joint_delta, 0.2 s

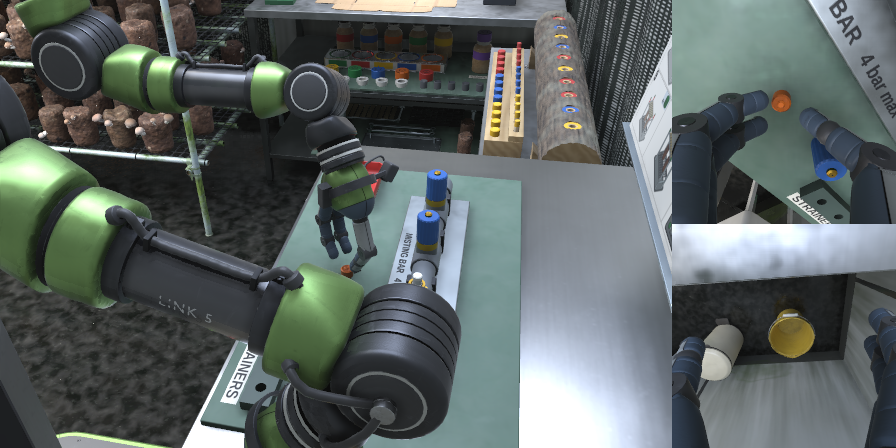R joints 5 45 31 -3 -116 -5, 624 -271 88, 0 0 -100, 100 0 0, 126, tips 0 -75 146, 12 74 147, -12 74 147. L joints -3 10 81 28 -64 131, 570 150 51, -3 3 -100, 69 -72 -4, 25, tips 0 21 145, 12 -21 147, -12 -20 146. Torso joints 829. Base. Camera 728 -549 617, -20 79 -58, 98 21 -4

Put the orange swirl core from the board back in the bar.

L501499483505515490501t500500500i500500499m500500500 B500500500
